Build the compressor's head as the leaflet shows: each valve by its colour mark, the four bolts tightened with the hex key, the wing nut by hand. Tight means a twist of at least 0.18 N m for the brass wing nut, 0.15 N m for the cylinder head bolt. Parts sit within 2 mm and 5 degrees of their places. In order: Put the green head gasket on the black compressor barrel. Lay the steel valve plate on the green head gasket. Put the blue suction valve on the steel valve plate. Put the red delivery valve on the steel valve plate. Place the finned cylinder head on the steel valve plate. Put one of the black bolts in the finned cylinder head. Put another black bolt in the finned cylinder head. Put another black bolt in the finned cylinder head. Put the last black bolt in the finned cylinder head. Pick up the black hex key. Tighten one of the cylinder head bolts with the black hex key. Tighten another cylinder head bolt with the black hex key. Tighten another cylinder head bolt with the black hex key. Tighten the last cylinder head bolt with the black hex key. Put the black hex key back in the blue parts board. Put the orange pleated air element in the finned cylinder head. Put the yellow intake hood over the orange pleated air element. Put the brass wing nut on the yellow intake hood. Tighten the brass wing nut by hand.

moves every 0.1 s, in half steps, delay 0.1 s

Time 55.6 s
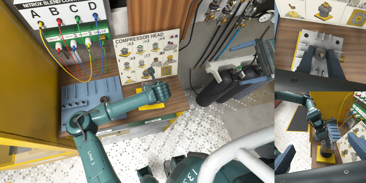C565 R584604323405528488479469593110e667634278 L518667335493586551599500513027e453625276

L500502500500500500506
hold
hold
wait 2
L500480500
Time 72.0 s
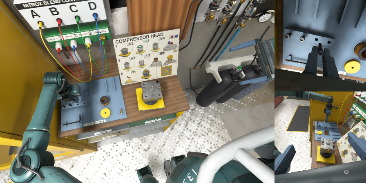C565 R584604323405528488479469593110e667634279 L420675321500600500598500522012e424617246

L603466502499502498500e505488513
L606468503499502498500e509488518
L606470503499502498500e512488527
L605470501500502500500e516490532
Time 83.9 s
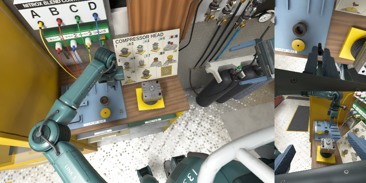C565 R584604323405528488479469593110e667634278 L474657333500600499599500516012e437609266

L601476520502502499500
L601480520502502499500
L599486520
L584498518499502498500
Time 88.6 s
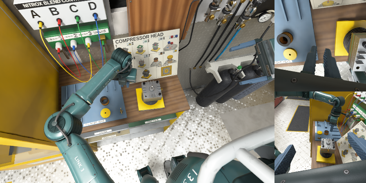C565 R584604323405528488479469593110e667634278 L482664335499600499599501485016e443611271

L399522480495530504500
L399524480495530504500
L401524480496530501500e470500464
L400522478496530501500e471498464
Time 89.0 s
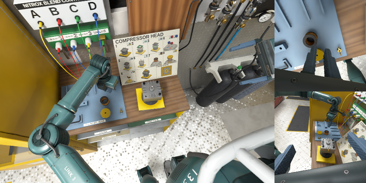C565 R584604323405528488479469593110e667634278 L459669330496600496593502462016e435612263

L400522478497532503500e474500465
L399524480495532504500
L399522480495530504500
L401522480497530503500
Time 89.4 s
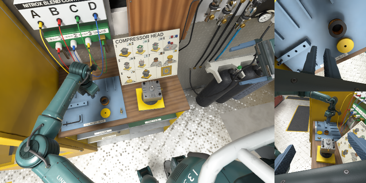C565 R584604323405528488479469593110e667634278 L437674325493600493581501441016e429612255

L401522480497530503500
L399522480495530504500
L403522481495530504500
L419518483496526501500
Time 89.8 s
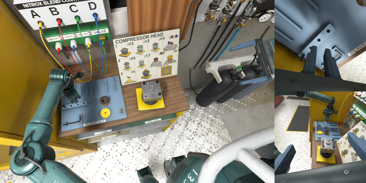C565 R584604323405528488479469593110e667633278 L415679321490599492565501424016e427614251

L435514486496522501500
L454510492499516503500
L471506496501508502500
L486502497
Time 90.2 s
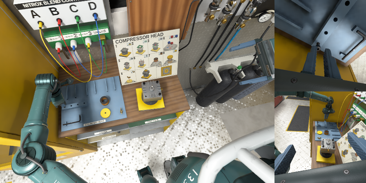C565 R584604323405528488479469593110e667633278 L400682317487599492552500414016e427615251

L497500499498502501500
hold
L501500502500500500500
L501502502502500499507
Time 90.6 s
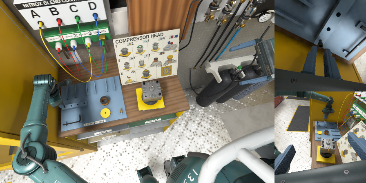C565 R584604323405528488479469593110e667633278 L398683317487599491550499414016e427615251

L500512500
L499520498501498502500
L500524500
L501524502
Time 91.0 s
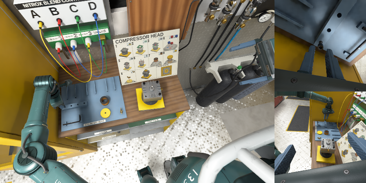C565 R584604323405528488479469593110e667633278 L398685317487599492551500414023e427616251

L500518500
L500512500
hold
hold
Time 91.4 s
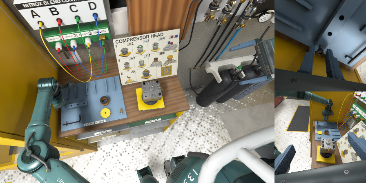C565 R584604323405528488479469593110e667633278 L398689317486599492551500414023e428618252

hold
L500500500500500500494
hold
L500500500500500500494
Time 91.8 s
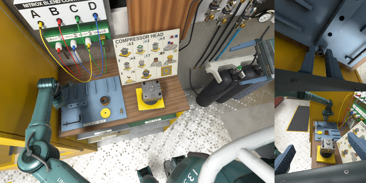C565 R584604323405528488479469593110e667633278 L398689317486599492551500414017e428618252

hold
L500500500500500500496
hold
L500500500500500500496
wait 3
L500482500
L502460499
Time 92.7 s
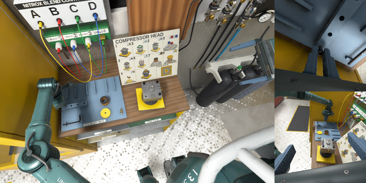C565 R584604323405528488479469593110e667633278 L398689317486599492551500414012e428618252

L513436501500502500500
L533424503500504500500
L563438502500506500500
L589462503499508498500
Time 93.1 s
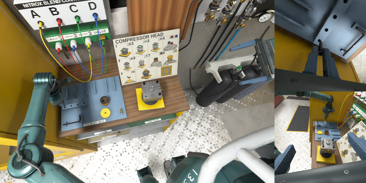C565 R584604323405528488479469593110e667633278 L401676317486599493550501413012e425613249

L599476503499510498500
L602478505500510500500
L602478505500510500500e504484511
L602476505499510498500e509488518
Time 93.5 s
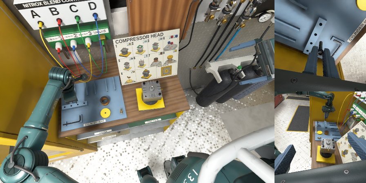C565 R584604323405528488479469593110e667633278 L422669318485599494543501410012e424610247

L602476505499510498500e512490526
L602478505499510498500
L600478505500510500500
L600476505500510500500
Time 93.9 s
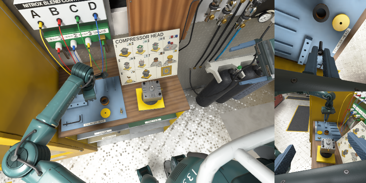C565 R584604323405528488479469593110e667634279 L445664319485599495536501407012e427607252

L600478505499510498500
L602476505499510498500
L602476505500510500500
L600478505500512500500
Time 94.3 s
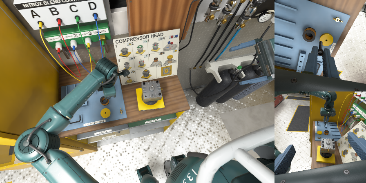C565 R584604323405528488479469593110e667634279 L468659321485599496529501404012e433606261

L601478507500512500500
L600480505500510500500
L600484505500510500500
L598488504500510500500
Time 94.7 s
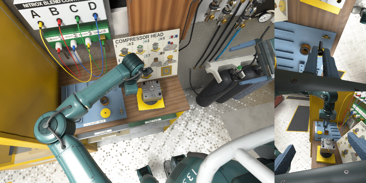C565 R584604323405528488479469593110e667634279 L490654322484599498520501402012e444604272

L585498505500508500500
L565508503500506500500
L537518501499504498500
L513522500
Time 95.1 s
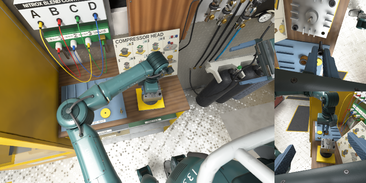C565 R584604323405528488479469593110e667634279 L509653323484599498514501401012e456603281

L500514500
hold
hold
L500500500
hold
